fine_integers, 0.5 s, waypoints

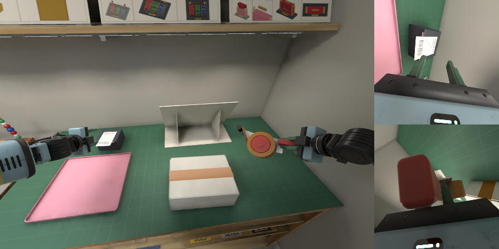R 495 -422 224, 71 15 -69, -69 34 -64, 22. L 651 422 162, 85 1 -53, 53 2 85, 52. Base. Camera 133 -5 628, 78 -4 -62, -6 -100 0
49523,-42175,22402,-14237,18930,-4268,2191,65115,42199,16247,15855,16225,8902,5161,0,0,0

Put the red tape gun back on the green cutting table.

50587,-44549,14396,-7697,21455,-1312,8,65108,42118,16258,15854,16227,8895,5161,1,6,0
